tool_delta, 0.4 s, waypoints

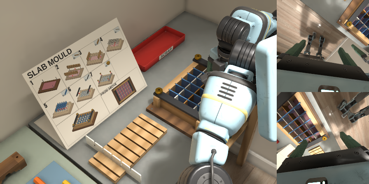R 251 768 807, 1 100 1, 54 1 -84, 110. L 237 714 623, 0 100 0, 35 0 94, 110. Base. Camera 971, -2 70 71, 100 2 0

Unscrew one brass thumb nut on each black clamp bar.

R500499501500500500500 L501501501500500500500 B546477384
